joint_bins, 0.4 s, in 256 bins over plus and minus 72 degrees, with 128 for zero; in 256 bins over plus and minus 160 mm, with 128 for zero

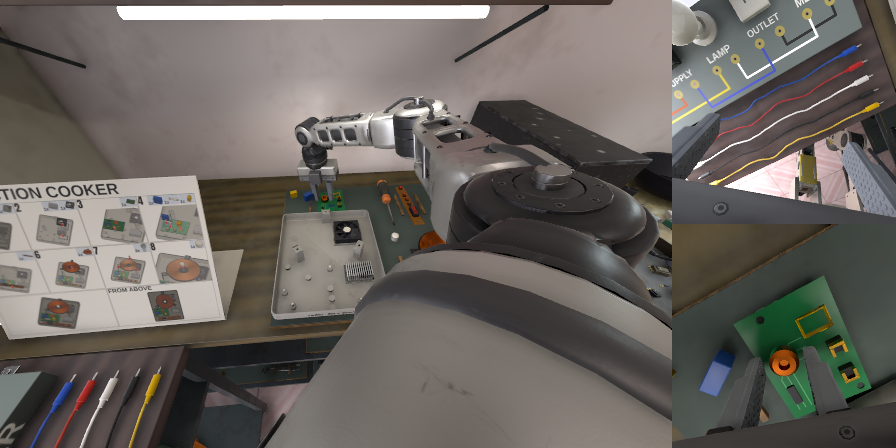R joints 77 59 -94 61 86 -80 -114, 475 -494 838, -10 -9 -99, -88 -46 13, 35. L joints -29 129 35 107 122 -80 35, 403 295 1081, 0 0 -100, 0 -100 0, 110. Torso joints 410. Base. Head -52 45. Camera 90 -64 1285, 44 -56 -71, -79 -62 0

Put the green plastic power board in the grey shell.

127 128 128 127 128 129 128 82 128 128 128 128 128 128 128 255 128 128 128 128 128 128
